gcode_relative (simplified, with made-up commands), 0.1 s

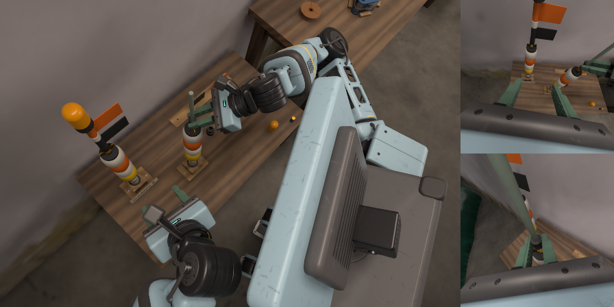R 533 -122 1046, 67 45 -59, 56 -83 1, 19. L 482 101 1127, 63 -31 -71, -44 -90 0, 60. Base. Camera 390 144 1698, 3 -33 -94, -89 -44 13

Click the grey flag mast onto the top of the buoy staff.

T1 G91 G1 X0.0 Y0.2 Z-3.6 A-0.3 B0.5 C0.0 S0.2
